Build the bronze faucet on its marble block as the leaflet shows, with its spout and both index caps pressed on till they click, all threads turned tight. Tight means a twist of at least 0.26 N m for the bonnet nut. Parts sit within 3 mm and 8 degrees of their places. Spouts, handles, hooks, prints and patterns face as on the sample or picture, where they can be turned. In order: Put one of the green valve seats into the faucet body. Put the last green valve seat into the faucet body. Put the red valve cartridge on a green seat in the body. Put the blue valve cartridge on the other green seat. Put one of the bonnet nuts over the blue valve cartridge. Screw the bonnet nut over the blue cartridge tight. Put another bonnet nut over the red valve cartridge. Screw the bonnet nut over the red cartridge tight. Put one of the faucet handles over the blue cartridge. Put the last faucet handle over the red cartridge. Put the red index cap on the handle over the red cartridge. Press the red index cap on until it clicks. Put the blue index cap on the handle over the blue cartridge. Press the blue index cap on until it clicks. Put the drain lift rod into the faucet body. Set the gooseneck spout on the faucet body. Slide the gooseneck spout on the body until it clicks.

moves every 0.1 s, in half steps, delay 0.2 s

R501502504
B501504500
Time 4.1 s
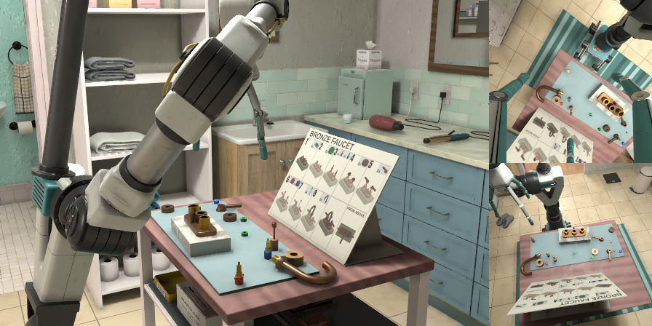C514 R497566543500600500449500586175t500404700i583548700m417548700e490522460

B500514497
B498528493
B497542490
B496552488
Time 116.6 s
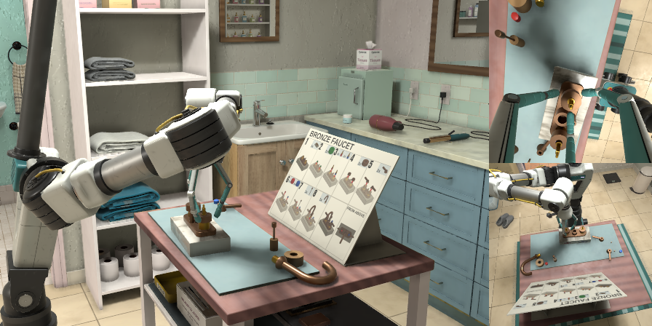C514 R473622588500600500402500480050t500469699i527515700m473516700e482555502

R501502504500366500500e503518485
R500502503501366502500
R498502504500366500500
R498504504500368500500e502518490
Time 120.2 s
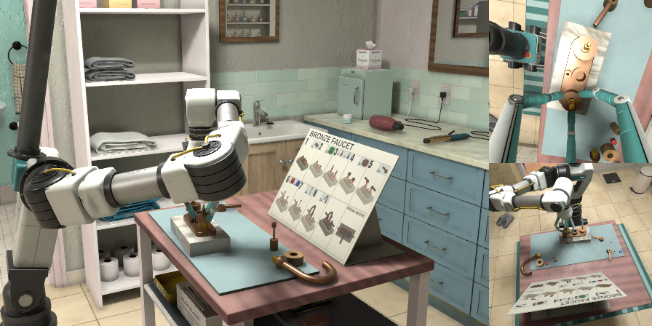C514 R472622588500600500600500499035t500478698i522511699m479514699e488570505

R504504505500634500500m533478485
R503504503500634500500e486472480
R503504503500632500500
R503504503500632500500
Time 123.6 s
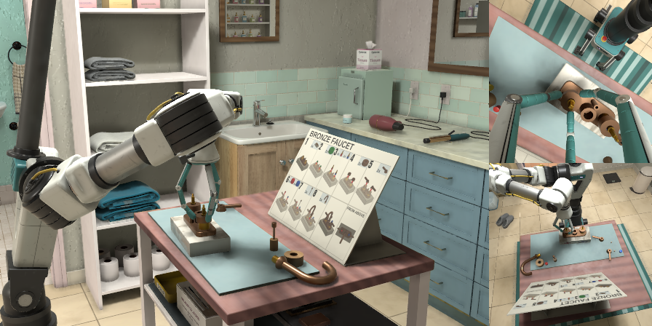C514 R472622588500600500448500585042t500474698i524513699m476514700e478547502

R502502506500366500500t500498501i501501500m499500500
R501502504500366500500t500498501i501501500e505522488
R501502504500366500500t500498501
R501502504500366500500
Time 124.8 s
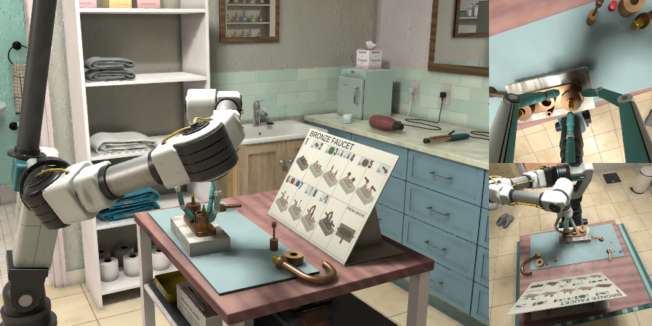C514 R472622589500600500472500404049t500469699i527515699m473515700e485561503

R500502503498366501500
R500502503500366500500e502518490
R500504503500366500500
R500502503500366500500e500512487
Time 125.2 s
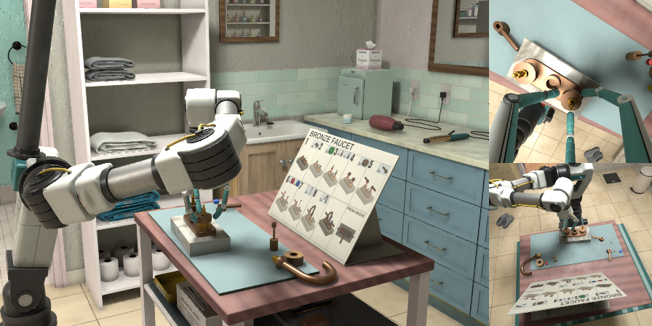C514 R472622589500600500548500412049t500469699i527515699m473515700e486565504

R500502503498366501500
R501502502498366501500
R501504502498366501500e502518490
R503502500500366500500
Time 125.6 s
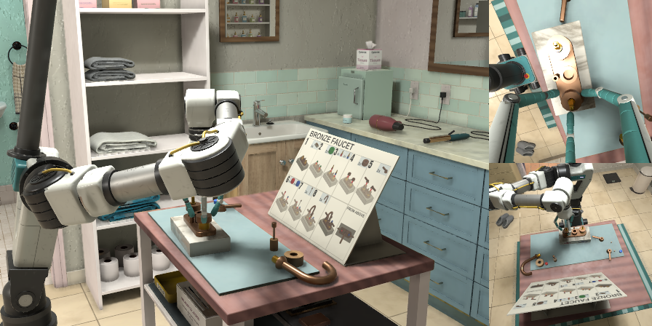C514 R472622588500600500596500472049t500469699i527515699m473515700e488568505

R501502502500366500500
R501502502500366500500e501516492
R504504502498366501500
R504502502498390501500e498504491
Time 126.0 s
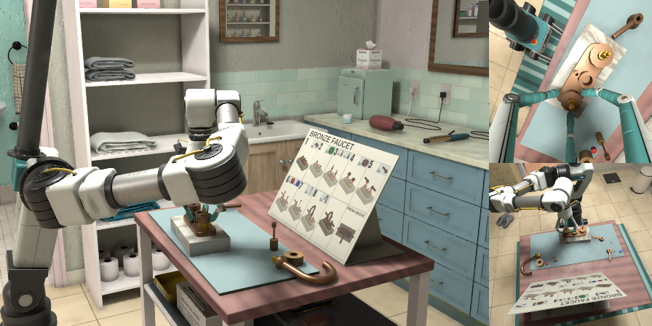C514 R472622588500600500588500548049t500469699i527515699m473515700e489573506

R503502503498432501500
hold
hold
R503502503500498500500
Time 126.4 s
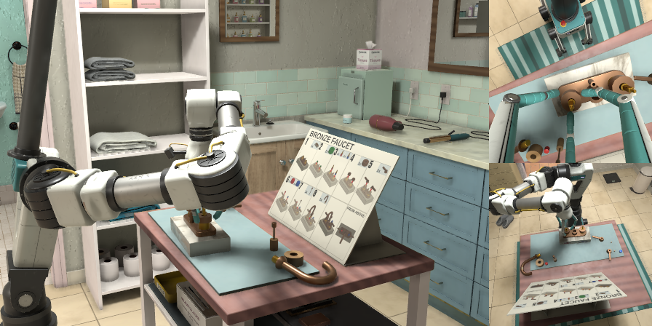C514 R472622588500600499544500590049t500469699i527515699m473515700e490575506

hold
hold
R501502504500502500500t500502500i498499500m503499500
R501504504500504500500t500505500i496498500m505498500
R501504504500512500500m505497500
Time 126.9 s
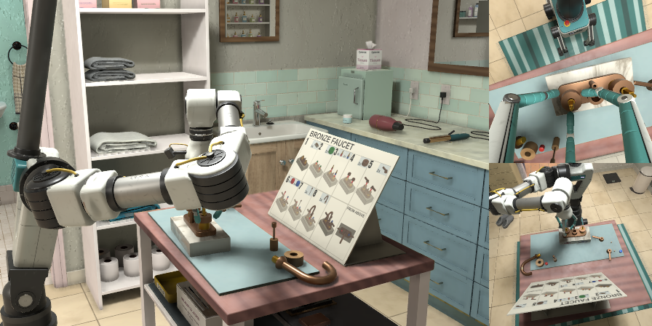C514 R472622588500600500537500593049t500469699i527515699m473515700e490575506

R501502502500526500500t500504500i496498500m504497500
R500502503500562500500t500504500i496498500m500499500
R500502503500598500500t500504500i500501500
R500502503500624500500t500505500i500501500e488474479
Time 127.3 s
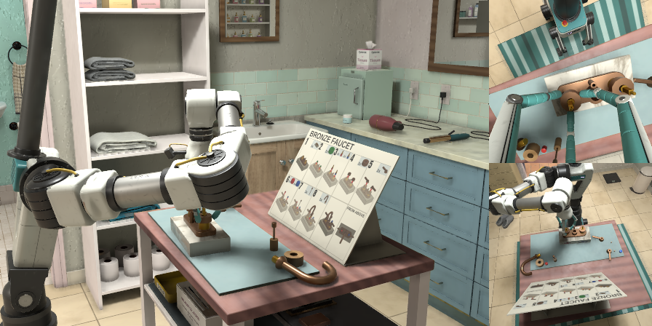C514 R472622588500600500541500591041t500474699i524513699m477514700e490575506

R501502504500634500500t500514495i480489493m522486492
R501502504500638500500t500530488i459477481m541476481
R502504506500638500500t500533486i454474477m544475478e486470480
R502504506500638500500t500529489i458478481m540478482
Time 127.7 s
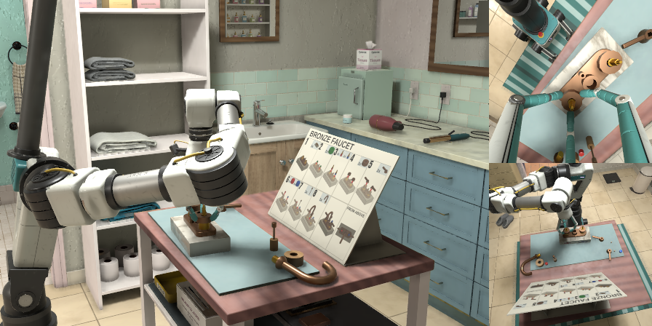C514 R472622588500600500583500556039t500477700i524513700m476514700e489572505

R502502506500638500500t500531488i455476479m542476480
R504504505500638500500t500535485i451474474m547473475e485470479
R504504505500638500500t500537484i448472472m549472473
R504504505500638500500t500540482i445471469m553470470
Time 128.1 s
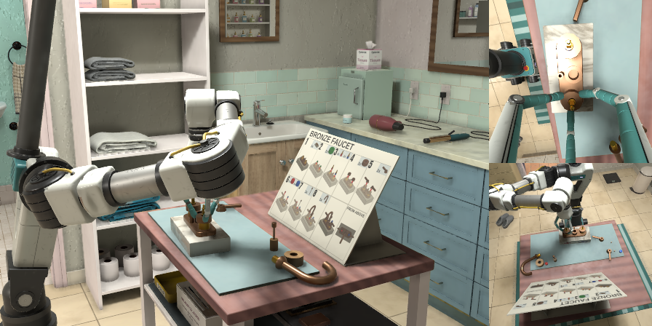C514 R472622588500600500595500470034t500479698i522512699m479512699e488569505

R505504503500638500500e482470479
R504504502500638500500
R504504502500638500500
R504504502500638500500e482472479
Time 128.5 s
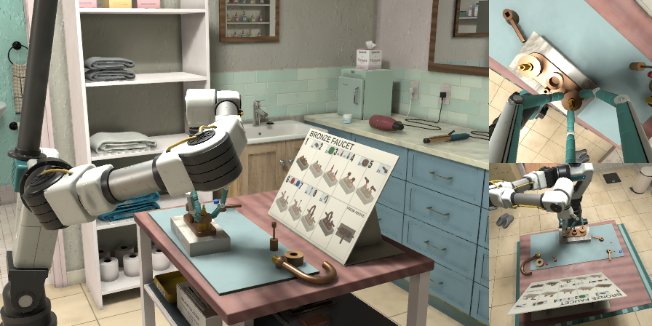C514 R472622589500600500544500410034t500480698i522512699m479512699e486565504

R504504502500640500500
R503504500500640500500
R503504500500634500500e479470476
R502504499500614500500
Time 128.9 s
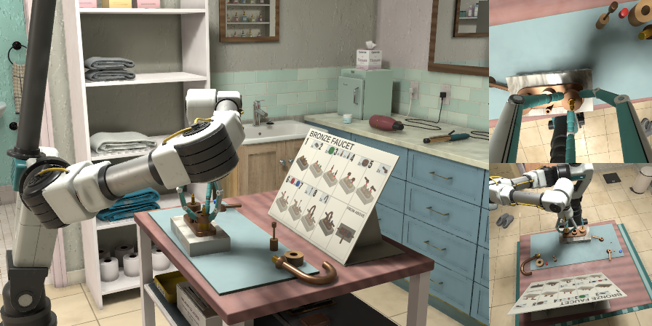C514 R472622589500600500466500406033t500480698i522512699m480512699e485561503

R500504500500590500500
R500504500500574500500
R500502500500566500500t500539483i444472469m553471470
R500504500500564500500
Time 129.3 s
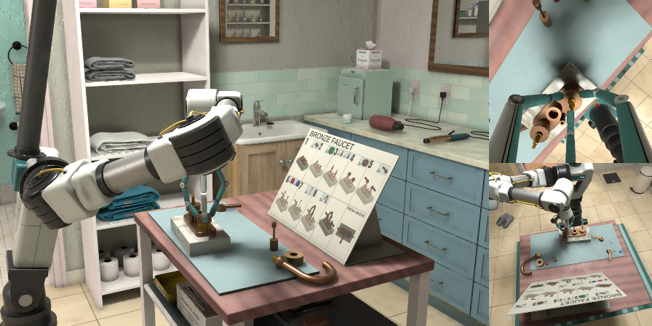C514 R473622589500600500414500450033t500480698i522512699m480512699e483557502

R500504500500562500500e483480486
R498504501498562501500
R498502501497562500500
R498504501499562498500
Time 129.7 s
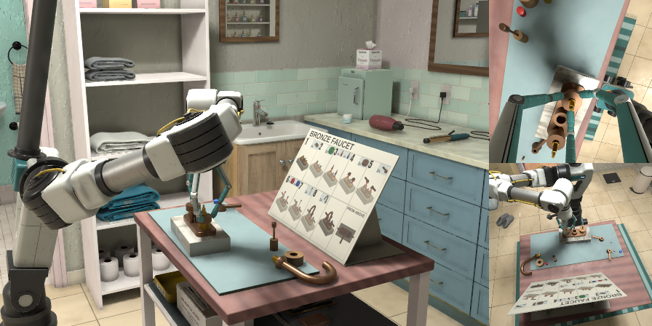C514 R473622589500600500401500486033t500480698i522512699m479513699e482555502

R497502500499560498500i444474469
R497502500500550500500
R497502500500536500500i442478469m549466470
R501502502500486500500
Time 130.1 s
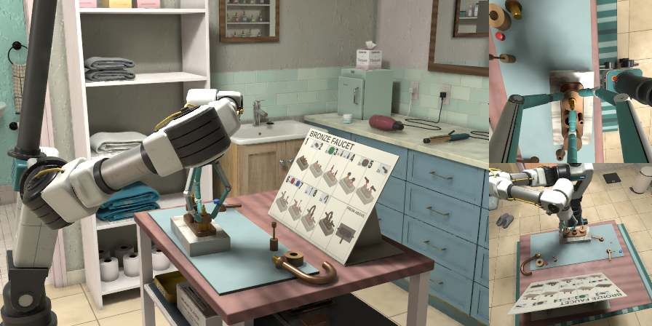C514 R473622589500600500402500521034t500480698i524509699m482516699e481553502

Rt501539483i440480469m547464471
hold
hold
hold
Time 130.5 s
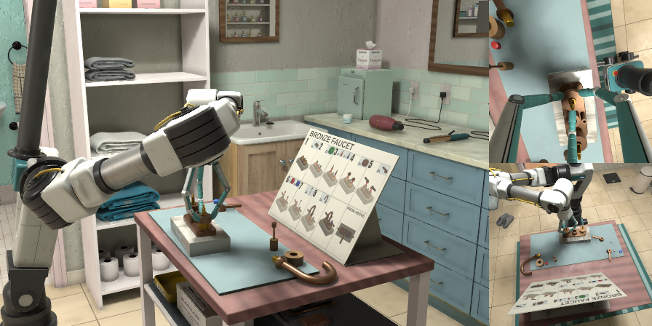C514 R473622589500600500403500526034t500480698i523510699m481514699e481553502

R501502504499508498500
R500502503499514498500
R500502503500518500500
R500502503500520500500t501538483i441478469m549466470
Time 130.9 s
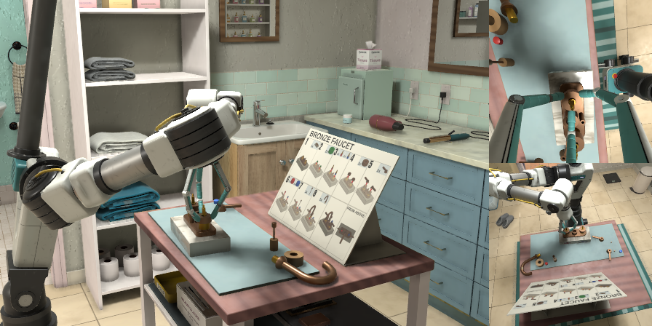C514 R473622588500600500403500523034t500480698i523511699m481514699e481553502

R500502503500520500500
R500502503499520498500
R500502503500520500500
R500502503500520500500t501538483i441479468e484484482
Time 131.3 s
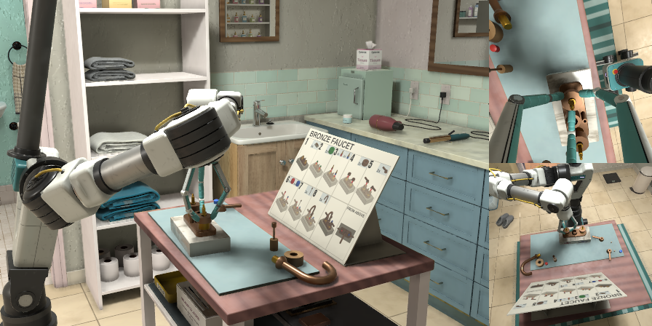C514 R473622588500600500406500533034t500480698i523511699m481514699e481553502

R500502503500520500500
R500502503499520498500t501538483i439481468m548464470
R500502503499518498500t501538483m547462470
R500502503500498500500t501538483i438483468m546461470
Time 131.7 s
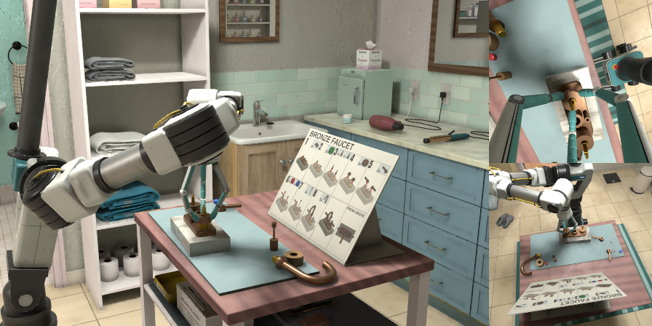C514 R473622588500600500410500543034t500480697i524510699m482515699e480552502

Rt501538483i437484468m545460470
Rt501538483i437485468
Rt502538484i437485468
Rt502538484m546460470
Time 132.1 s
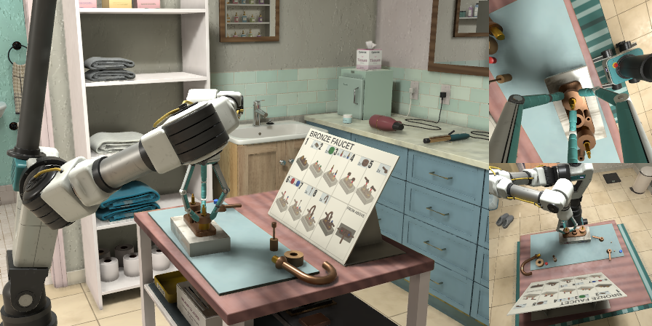C514 R473622588500600500411500545034t500480697i524509699m483516699e480551502

Rt501533487i444486474m541466476
Rt501514496i476492493m518484493
Rt500499500i500500501m500500501
Rt500499500i501501500m499500500
R501504502t500499500i500502500m498501500
Rt500499499i500502499m498501499
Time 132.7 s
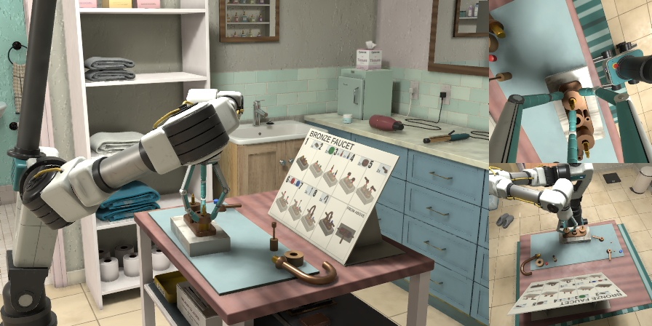C514 R473622589500600500410500543037t500478698i526509699m481516699e480552502

Rt500496500i502503500m496502500
Rt500493500i503505500m494500500
Rt500493501i502505500
Rt500496501i499503500m496498500
hold
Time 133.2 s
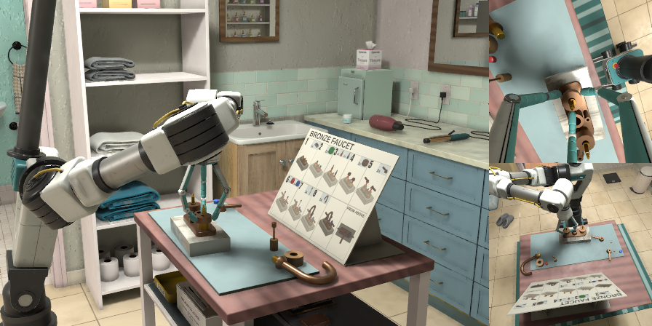C514 R473622588500600500410500544047t500472698i528514699m475517699e480552502

Rt500500501
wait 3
R501486504
R501468507t500505499i495497499m505497499
R502440521500504500500t500502500i499499500m501499500
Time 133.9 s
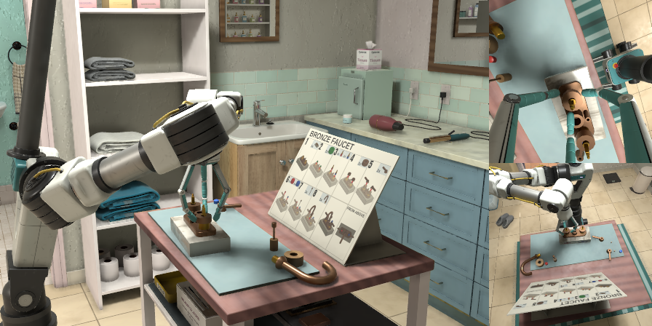C514 R473622588500600500410500544050t500469700i527516699m473516699e480552502

R505424543500508500500t500503500i497498500m504498500
R509434576500512500500t500499501i501500501m499500501
R512458607498514501500e496450585
R515488626498516501500t500499500
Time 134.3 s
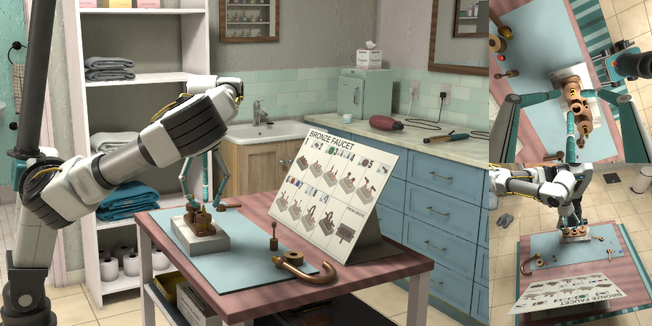C514 R474612592500600500411500547043t500472699i525514699m476514699e479548505

R514510635500516500500
R514524635502516499500
R514530635502516499500
R516530633502516499500
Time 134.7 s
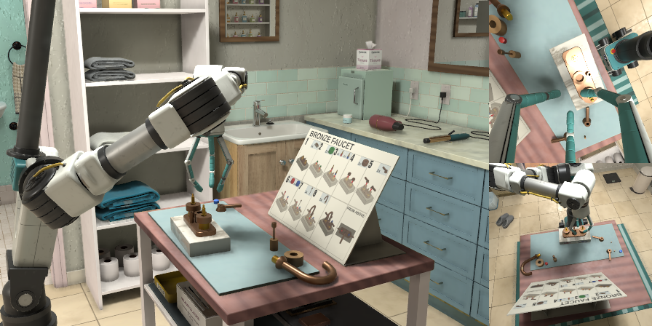C514 R476609609499600499415500553045t500471700i525514699m475514699e481542524

R514532635502516499500
R516534633502518499500
R515538632502518499500
R515550626502518499500e476512604
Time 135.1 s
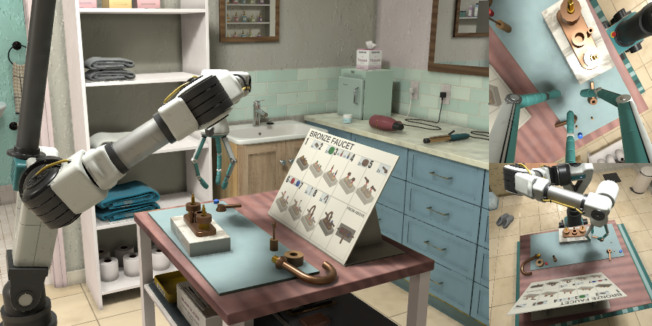C514 R478614632500600499421500561045t500471699i525514699m475514699e481543545

R513564617502516499500
R511580596502514499500
R508590572502510499500
R506580542502506499500
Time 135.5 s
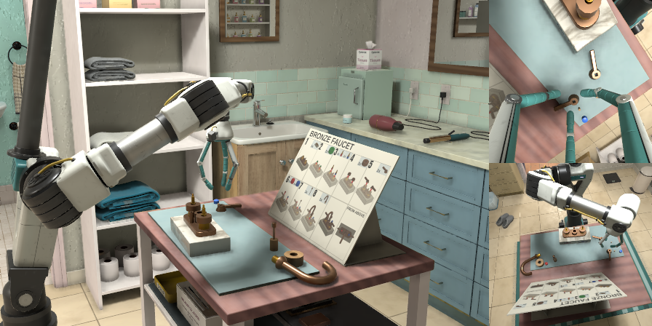C514 R481621653500600499428500569045t500471699i525514699m475514699e479548566

R505564522
R503538510
hold
hold
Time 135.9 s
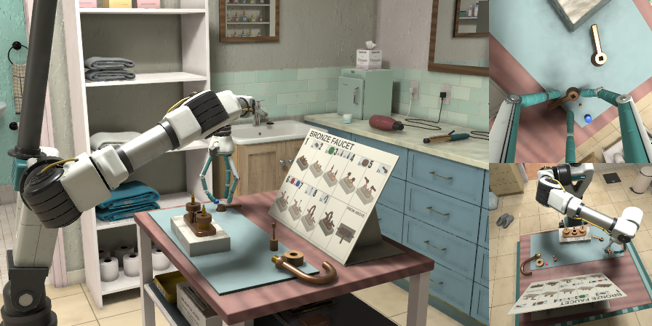C514 R482634662500600499431501572045t500471699i525514699m475514699e478556575

hold
hold
R496510501
R491516502
R491522502
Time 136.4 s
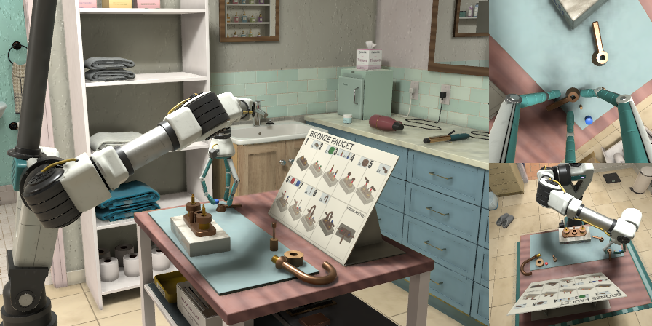C514 R482636662500600500431500572045t500471699i525514699m475514699e479556575

R497524503
R500526503
R501524502
R503518503
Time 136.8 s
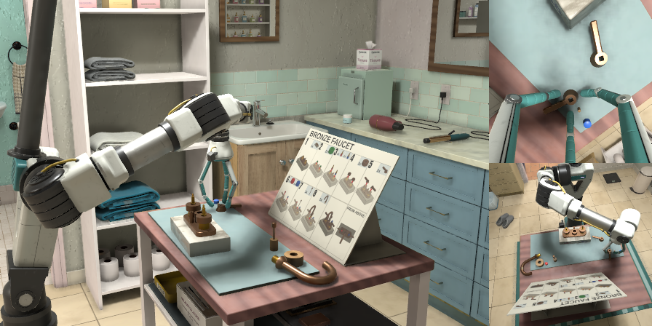C514 R480638662500600500431500572045t500471699i525514699m475514699e479557575

hold
hold
hold
Rt500503500i497499500m502499500
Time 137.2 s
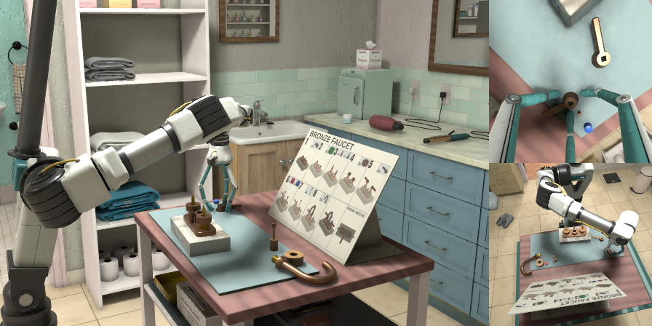C514 R480642662500600500431500572045t500471699i525514699m475514699e480558575

Rt500508500i493496500m507496500
Rt500512500i490494500m510494500
Rt500503499i496498499m504498499
Rt500507498i490495497m510495497
hold
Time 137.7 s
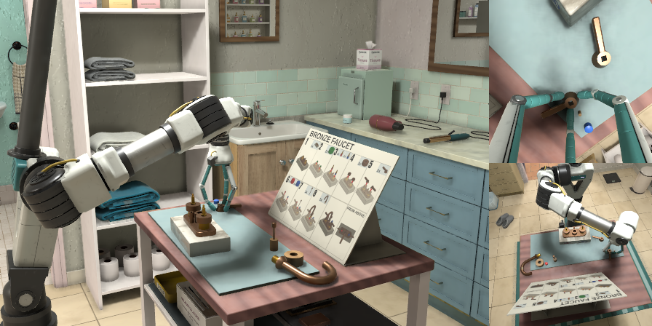C514 R480642662500600500431500572028t500480700i518510700m482510700e480558575

hold
Rt500505499i493496498m507496498
R501504504t500505498i491495497m509495497
Rt500506498i490495497m510494497
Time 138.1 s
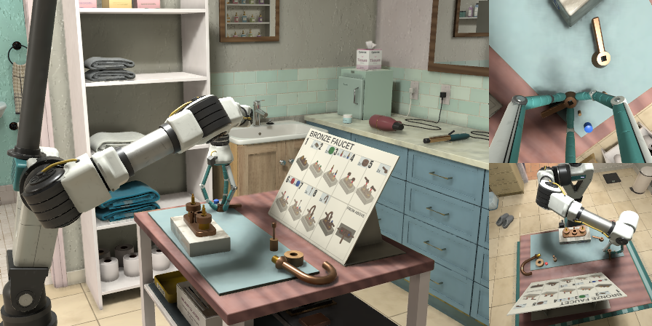C514 R480641662500600500431500572022t500483698i515508698m485509698e480558575

Ri491495497m509495497
hold
hold
hold
hold
